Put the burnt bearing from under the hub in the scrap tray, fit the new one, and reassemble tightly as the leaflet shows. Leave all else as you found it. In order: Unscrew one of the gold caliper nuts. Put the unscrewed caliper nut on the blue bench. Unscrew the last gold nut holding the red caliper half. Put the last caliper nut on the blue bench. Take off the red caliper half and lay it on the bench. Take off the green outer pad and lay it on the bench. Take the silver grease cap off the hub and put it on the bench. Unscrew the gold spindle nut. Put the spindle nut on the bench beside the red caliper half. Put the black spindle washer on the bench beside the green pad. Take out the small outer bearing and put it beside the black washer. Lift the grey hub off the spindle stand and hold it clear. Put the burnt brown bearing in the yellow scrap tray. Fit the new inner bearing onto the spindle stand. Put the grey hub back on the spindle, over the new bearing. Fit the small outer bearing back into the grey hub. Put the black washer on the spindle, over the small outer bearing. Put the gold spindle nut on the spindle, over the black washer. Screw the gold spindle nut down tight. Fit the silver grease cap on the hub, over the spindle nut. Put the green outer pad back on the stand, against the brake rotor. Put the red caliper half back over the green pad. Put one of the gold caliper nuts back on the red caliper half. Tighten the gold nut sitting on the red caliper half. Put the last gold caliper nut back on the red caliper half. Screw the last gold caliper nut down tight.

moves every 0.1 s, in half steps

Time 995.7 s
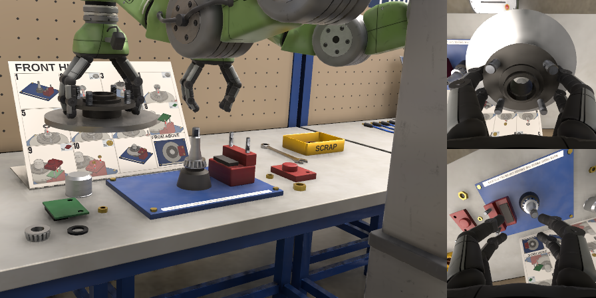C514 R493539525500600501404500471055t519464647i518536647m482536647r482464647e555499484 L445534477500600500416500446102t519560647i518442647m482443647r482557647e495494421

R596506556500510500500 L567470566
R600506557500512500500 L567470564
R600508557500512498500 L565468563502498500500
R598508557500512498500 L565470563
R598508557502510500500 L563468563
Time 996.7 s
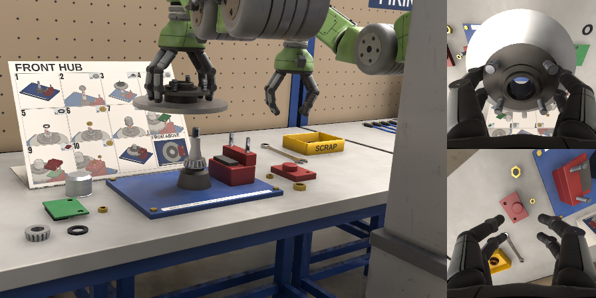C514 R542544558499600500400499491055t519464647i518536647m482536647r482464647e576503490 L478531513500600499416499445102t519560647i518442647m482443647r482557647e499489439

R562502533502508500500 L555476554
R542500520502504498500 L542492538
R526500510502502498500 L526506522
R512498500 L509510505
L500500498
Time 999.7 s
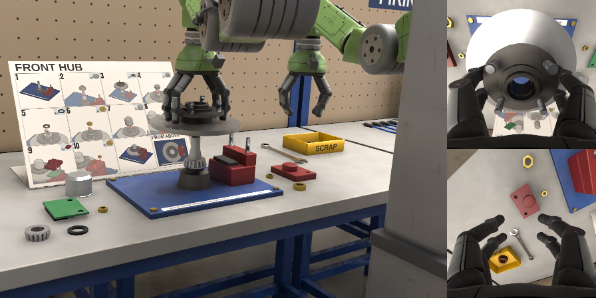C514 R549545563500600501400500494055t519464647i518536647m482536647r482464647e579503493 L484544520500600500417500445102t519560647i518442647m482443647r482557647e501494444

L503514495
L501526496
L501534496
L501534496
L503534495
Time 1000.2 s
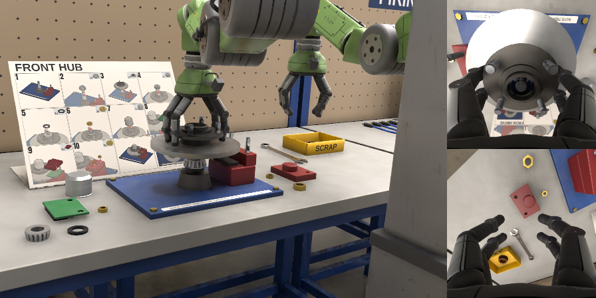C514 R549545563500600501400500494055t519464647i518536647m482536647r482464647e579503493 L484557520500600500417500444102t519560647i518442647m482443647r482557647e502499444

L503530495
L503514495
L501494496
L503484495
hold
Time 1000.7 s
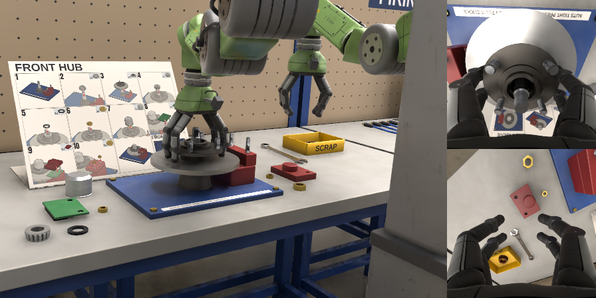C514 R549545562500600501400500494055t519464647i518536647m482536647r482464647e579503493 L484565520500600500417500445102t519560647i518442647m482443647r482557647e502502444

L501486496
hold
L501478496
hold
hold
hold
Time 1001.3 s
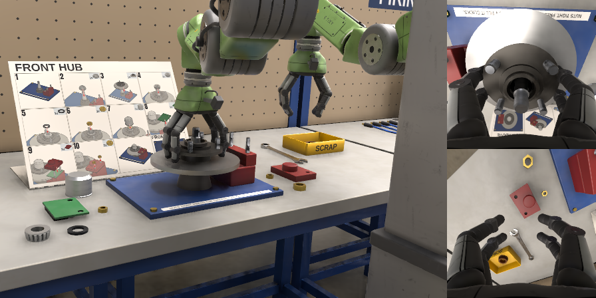C514 R549545563500600500400500494055t519464647i518536647m482536647r482464647e579503493 L484565520500600500417500445102t519560647i518442647m482443647r482557647e502502444

R503494493 L501478494
hold
L501478496500500500500
hold
Lt499452496i500568483m500568483r500433483
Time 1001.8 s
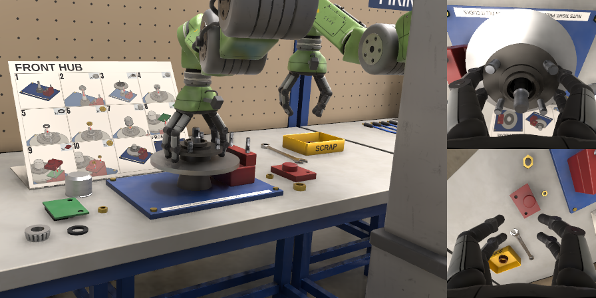C514 R549545563500600501400500494055t519464647i518536647m482536647r482464647e579503493 L484565520500600499417500445102t519560647i518442647m482443647r482557647e502502444

L503496495t500477501i500536499m500535499r500465499
Lt500501500i500500501m500500501r500500501
L503496493i500499501m500499501r500500501
Lt500501500i500499500m500499500r500500501
L501498494t500500501i500500501m500500501r500499500
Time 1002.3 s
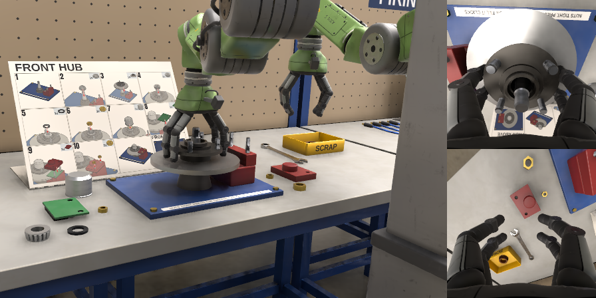C514 R550545562500600501400500494055t519464647i518536647m482536647r482464647e579503493 L484564520500600500417500445109t520564647i518439647m482439647r482561647e501502444

Lt500502500i500499500m500499500r500500501
Lt499507500i500492500m500492500r500507500
Lt499512499i500486499m500486499r500514499
Lt499509499i500488499
Lt499503499i500495499m500495499r500506499
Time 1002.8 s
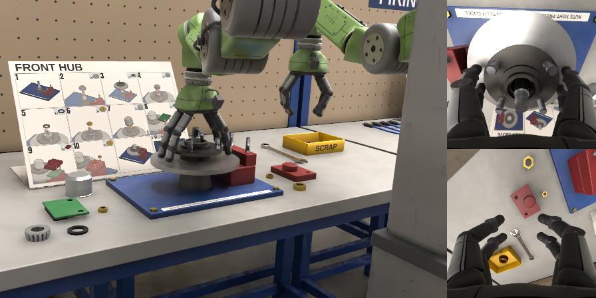C514 R550545562500600501400500494055t519464647i518536647m482536647r482464647e579503493 L484564520500600500417500445126t519575646i518424646m482425646r482575646e501502444

Lt500499500i500501500r500499500
Lr500498500
L499492496
L500482498
L500462498
L502436498
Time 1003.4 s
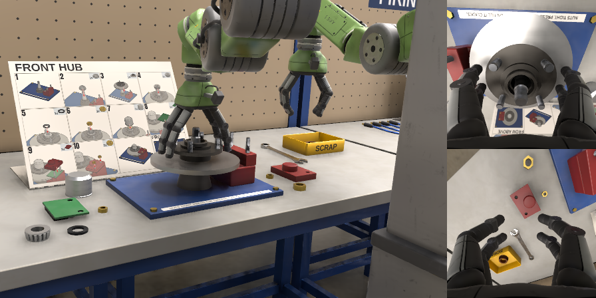C514 R550545562500600501400500494055t519464647i518536647m482536647r482464647e579503493 L484561520500600500417500445126t519574646i518426646m482426646r482573646e501500444

L499426496
L500432498
L500450498
L500464498
L500480498
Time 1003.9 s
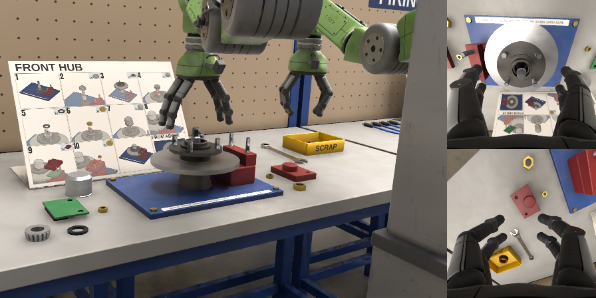C514 R550545562500600501400500494055t519464647i518536647m482536647r482464647e579503493 L484546520500600500417500445126t519574646i518426646m482426646r482573646e501494445

hold
hold
hold
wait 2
L497500496
hold
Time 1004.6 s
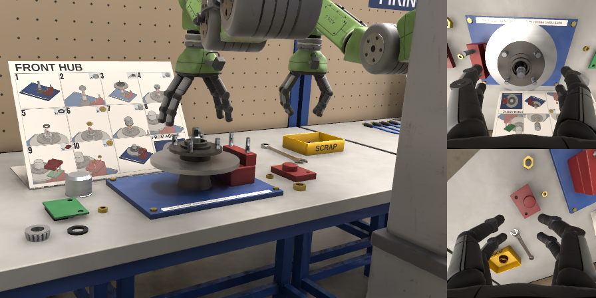C514 R550545562500600501400500494055t519464647i518536647m482536647r482464647e578503493 L484545520500600500417500445126t519574646i518426646m482426646r482573646e501493445

L497500496
hold
hold
L501484496t500498500i500502500m500503500r500498500
L499466496t500492500i500508500m500508500r500492500
L492450489500496500500t500488500i500512500m500513500r500488500
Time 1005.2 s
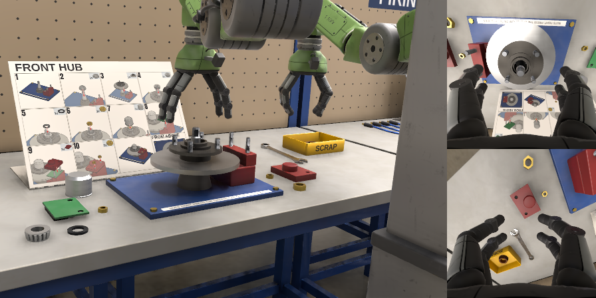C514 R550545562500600501400500494055t519464647i518536647m482536647r482464647e578503493 L484542520500600500417500445126t519571647i518429647m482429646r482570647e501492445

L484444478500492500500t500489500i500512500m500512500r500488500
L470462462500486500500t500492500i500511500m500512500r500488500
L455492446500478500500t500494500i500511500m500512500r500488500
L442520430500472500500t500495500i500512500m500513500r500488500
L435534421500470500500t500494500i500512500m500512500r500488500
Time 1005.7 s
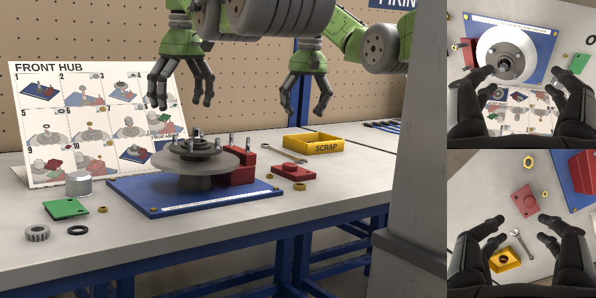C514 R550545562500600501400500494055t519464647i518536647m482536647r482464647e579503493 L475536509500600501427501432093t519557647i518448647m482449646r482551647e499490437

L433542419498468500500t500493500i500512500m500512500r500488500e492530451
Re498500502 L433544419498468500500t500492500i500512500m500512500r500488500e493532455
Re498496502 L433544419498468500500t500491500i500512500m500512500r500488500e495530456
L433542419498468500500t500491500i500511500m500506500r500490500
L433542419498466502500t500491500i500505500m500505500r500495500
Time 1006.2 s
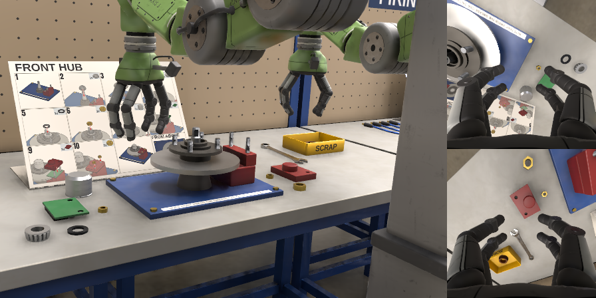C514 R549545562500600501400500494055t519464647i518536647m482536647r482464647e578502493 L456548488501600500450500414064t519544647i518465647m482465646r482534647e498498424

L435542421500466502500t500490500i500504500m500504500r500496500
L435542421500468502500i500501500m500501500r500499500
L435544419498468500500t500489498i500519495m500517496r500482495
L433544419498468502500t500498500i500501500m500502500r500499500
L433542421500468502500t500497500i500503500m500504500r500497500
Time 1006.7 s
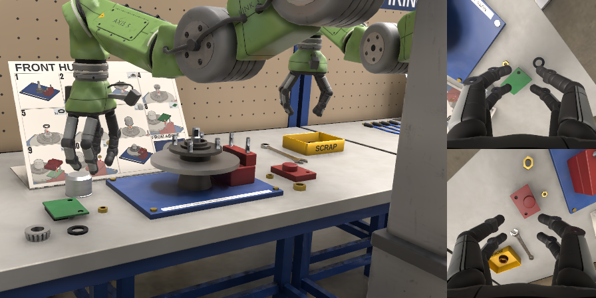C514 R549545562500600501400500494055t519464647i518536647m482536647r482464647e579502493 L439560466500600500478500402038t519531646i518478645m482476645r482522645e497503416

L435540423500470502500i500492502m500493502r500508502
L440538426498470502500
L450532439498476502500
L460524452498480502500
L473516468500486502500
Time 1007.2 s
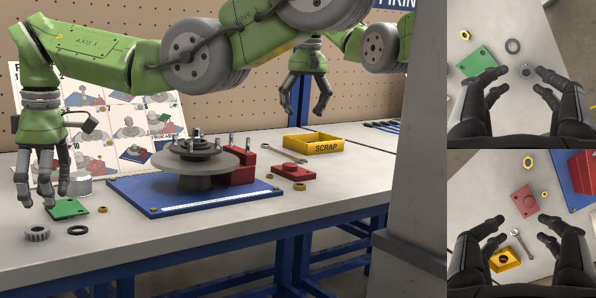C514 R549545562500600501400500494055t519464647i518536647m482536647r482464647e579502493 L424569449501600500503500400045t519531646i518470647m482470647r482530646e492506414

L483510480500492502500
L494504489
hold
hold
hold
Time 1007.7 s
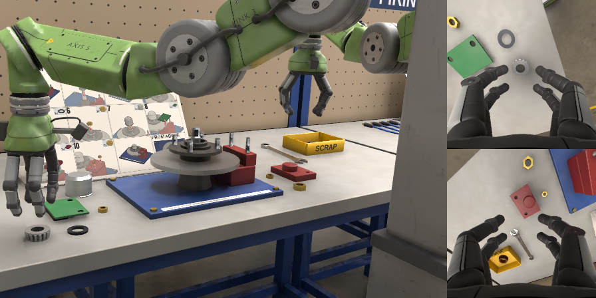C514 R549545562500600501400500494055t519464647i518536647m482536647r482464647e578502493 L422571446500600500506500400045t519531646i518470647m482469647r482530646e492506413

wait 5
L502498500
hold
hold
L504512501
L505526503
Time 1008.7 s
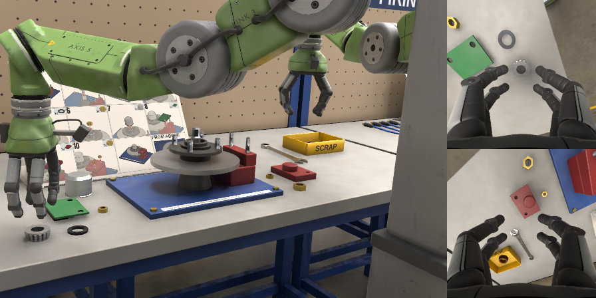C514 R549545562500600501400500494055t519464647i518536647m482536647r482464647e578502493 L422573447500600500506500400045t519531646i518470647m482469647r482530646e492507413

L505536503
L502540500
L502534498500500500500
L502520498
L502508500
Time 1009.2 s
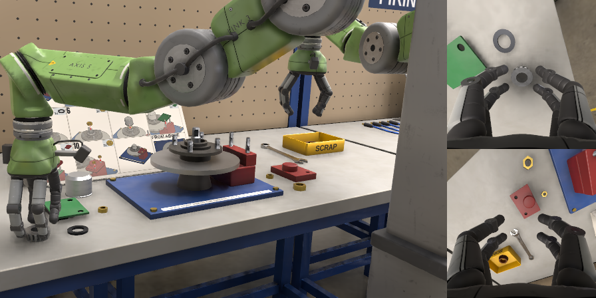C514 R549545562500600501400500494055t519464647i518536647m482536647r482464647e578502493 L422581447500600500506500400045t519531646i518470647m482469647r482530646e491509414

hold
hold
Lt500498500i500503500m500503500r500497500
Lt500492500i500508500m500509500r500492500
Lt500488500i500512500m500512500r500488500
Lt500488500i500512500m500512500r500488500
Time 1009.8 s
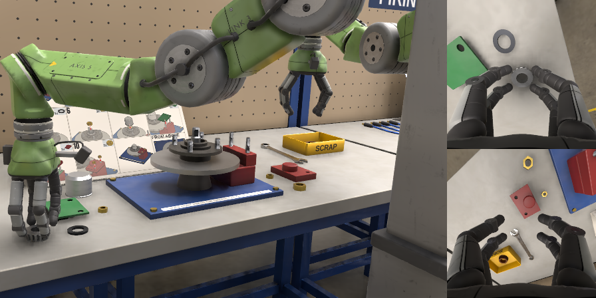C514 R549545562500600501400500494055t519464647i518536647m482536647r482464647e578502493 L422581447500600500506500400028t519521646i518478647m482478647r482522647e491509414

Lt500497500i500502500m500502500r500498500
Lt500496499i500507498m500508498r500493498
Lt500497498i500507497m500508497r500492497
Lt500495498i500509497m500510497r500491497
Lt500495499i500507498r500492498
Lt500496499i500509497m500509497r500490497
Lt500495499i500510497m500511497r500489497
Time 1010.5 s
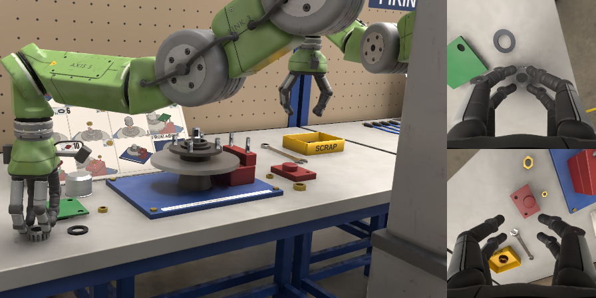C514 R549545562500600501400500494055t519464647i518536647m482536647r482464647e578502493 L422581447500600500506500400015t519515645i518484646m482484646r482517646e491509414

L502498498t500495498i500511496m500512496r500487496
L502486498t500494498i500512496m500513495r500486495
L502472500t500493497i500514495m500514494r500485494
L507460507t500492496i500514494m500515493r500483493
L517454516500504500500
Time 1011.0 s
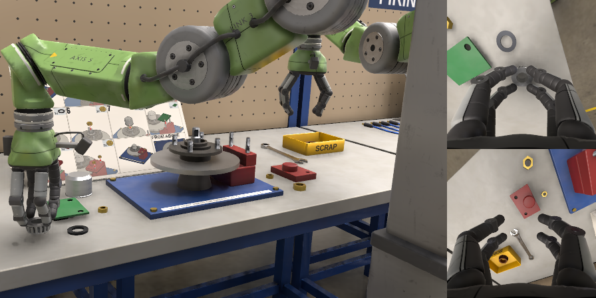C514 R549545562500600501400500494055t519464647i518536647m482536647r482464647e578502493 L423576448500600500506500400015t519515645i518485646m482484646r482518646e492508414

L534456535500508500500t500490496i500516493m500517492r500481492
L549460555500512500500i500517493m500518492
L559460568500514498500
L564458573500514498500
L566458575500516498500
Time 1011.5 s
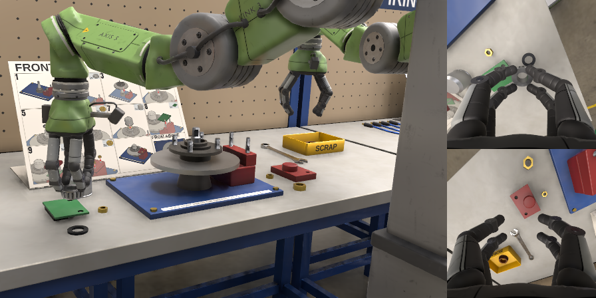C514 R549545562500600501400500494055t519464647i518536647m482536647r482464647e578502493 L435565463499600499496499400013t520514645i518485646m482485646r482518646e497504415

L567458577500516500500
L569458576502516498500
L566458575502516498500
L567456577502516498500
L567456577500516498500
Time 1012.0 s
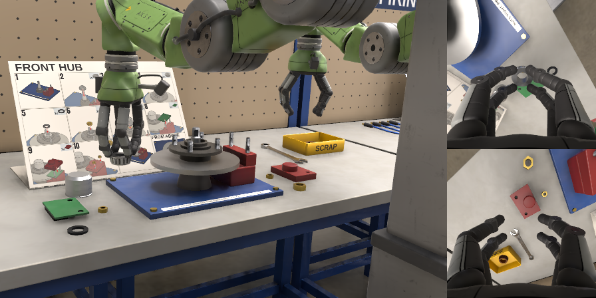C514 R549545562500600501400500494055t519464647i518536647m482536647r482464647e578502493 L452554483499600500481500402013t520514645i518485646m482485646r482518646e498498421

L567456577500516498500
L566456575502516500500
L566458575502516500500
L566456575502516498500
L564456573500516498500
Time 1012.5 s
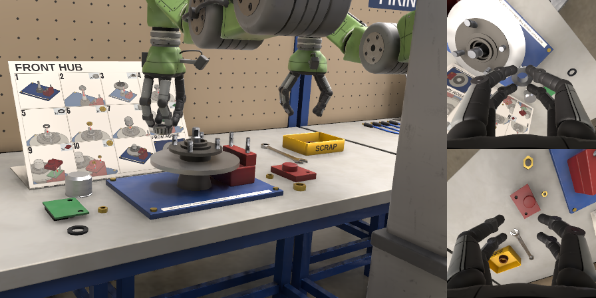C514 R550545562500600501400500494055t519464647i518536647m482536647r482464647e578502493 L470543504500600499467499406013t520514645i518485646m482485646r482518646e499491433

L563460569500516500500
L554466560502512500500
L544476550502510500500
L532498533502508498500
L521520519502506498500
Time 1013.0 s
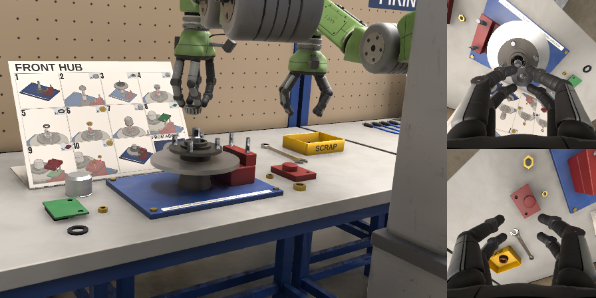C514 R550545562500600501400500494055t519464647i518536647m482536647r482464647e579502493 L483536519500600499457499410013t520514645i518485646m482485646r482518646e501485445

L509526507
L502520500
L499510496
hold
hold
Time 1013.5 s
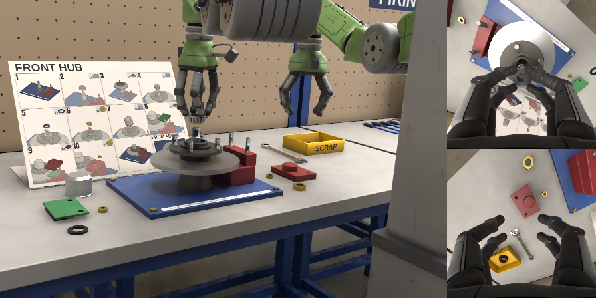C514 R550545562500600501400500494055t519464647i518536647m482536647r482464647e579502493 L484541520500600500456500410013t520514645i518485646m482485646r482518647e501487446

L500498498
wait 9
L499498496
hold
hold
hold
L499506496
L499514496500500502500
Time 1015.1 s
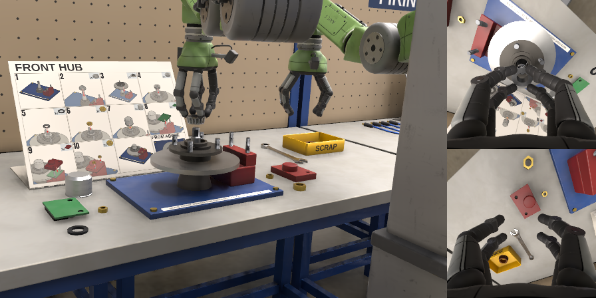C514 R550545562500600501400500494055t519464647i518536647m482536647r482464647e579502493 L484542520500600500456500410013t520514645i518485646m482485646r482518647e501488446

L501516496
L502514498
L500516498
L500522498
L502534498
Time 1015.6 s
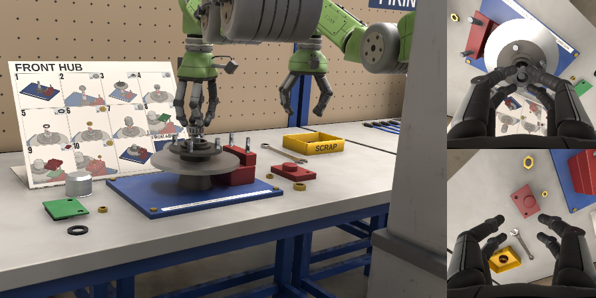C514 R550545562500600501400500494055t519464647i518536647m482536647r482464647e579502493 L484548520499600500456499410013t520514645i518485646m482485646r482518647e501490445

L502540498
L499532496
L499518496
hold
hold
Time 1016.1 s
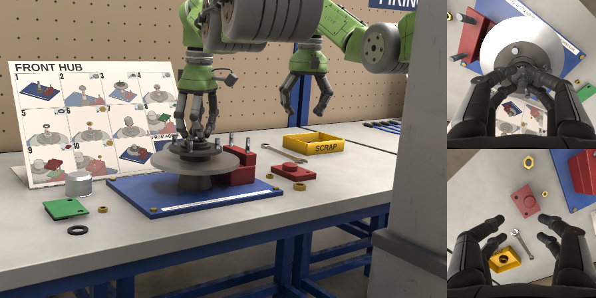C514 R550545562500600501400500494055t519464647i518536647m482536647r482464647e579502493 L484554520499600500456500410013t520514645i518485646m482485646r482518646e501493445

L497502496
hold
L500498498
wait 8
Lt499494497i500513494m500514494r500484493
Lt499504500i500501498m500502498r500496497
Lt499513501i500489500m500489500r500508499
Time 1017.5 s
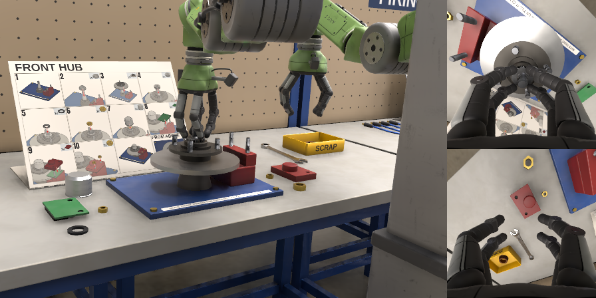C514 R550545562500600501400500494055t519464647i518536647m482536647r482464647e579502493 L484554521499600500456499410015t520515645i518485645m482485646r482518646e501493445

Lt499516502i500485501m500485501r500512500
Lt499513502i500484502m500485502r500513502
Li500492501m500492501r500507501
Lt500502500
hold
L499492496
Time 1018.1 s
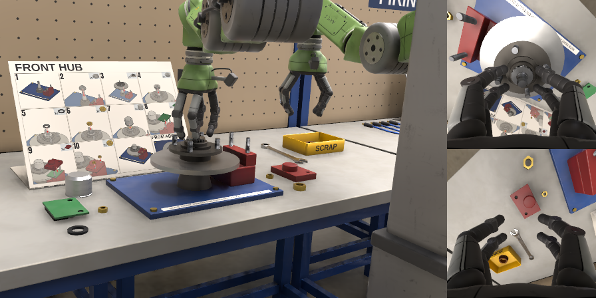C514 R550545562500600501400500494055t519464647i518536647m482536647r482464647e579502493 L484553521499600500456500410045t519530647i518470646m482470647r482530647e501493445

L499480496
L499458496
L499436496
L494434491500502500500
L489448483500504500500
